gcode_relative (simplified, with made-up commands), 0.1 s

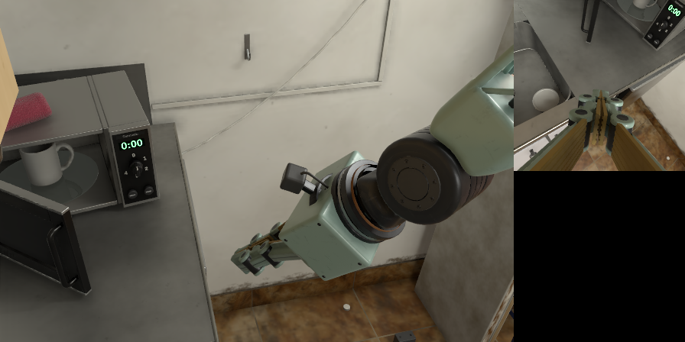R 585 -585 1129, 43 -51 -74, -65 -75 14, 0. Camera 698 -67 1657, -19 -80 -57, -97 24 0

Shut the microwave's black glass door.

G91 G1 X21.7 Y-8.5 Z-2.9 A-0.8 B-0.9 C0.5 S0.0
